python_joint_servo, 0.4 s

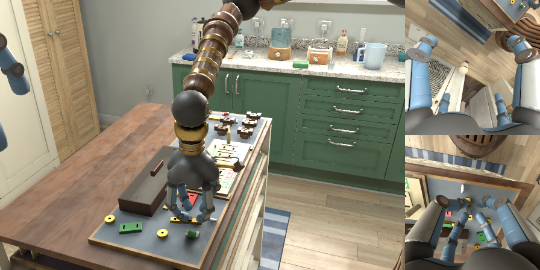R joints 9 75 -119 103 67 -67 39, 467 104 69, 0 0 -100, 45 90 0, 33, tips 0 -27 179, 26 0 179, 0 26 179, -27 0 179. L joints -19 101 81 112 -104 -94 -5, 522 555 509, 0 0 -100, 0 -100 0, 195, tips 0 110 179, 110 0 179, 0 -110 179, -110 0 179. Torso joints 566. Base. Camera 92 719 664, 44 -77 -46, -87 -48 -2
right.servo_j([0.151, 1.312, -2.068, 1.799, 1.172, -1.170, 0.688])
right.gripper.move(0.033)
right.move_thumb(0.000, -0.027, 0.179)
right.move_index(0.026, 0.000, 0.179)
right.move_middle(0.000, 0.026, 0.179)
right.move_ring(-0.027, 0.000, 0.179)
left.servo_j([-0.326, 1.771, 1.419, 1.953, -1.810, -1.634, -0.080])
left.gripper.move(0.195)
left.move_thumb(0.000, 0.110, 0.179)
left.move_index(0.110, 0.000, 0.179)
left.move_middle(0.000, -0.110, 0.179)
left.move_ring(-0.110, 0.000, 0.179)
torso.move(0.566)
base.move(0.000, 0.000, 0.000)

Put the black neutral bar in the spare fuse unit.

right.servo_j([0.155, 1.322, -2.060, 1.774, 1.197, -1.166, 0.617])
right.gripper.move(0.040)
right.move_thumb(0.000, -0.030, 0.179)
right.move_index(0.030, 0.000, 0.179)
right.move_middle(0.000, 0.030, 0.179)
right.move_ring(-0.030, 0.000, 0.179)
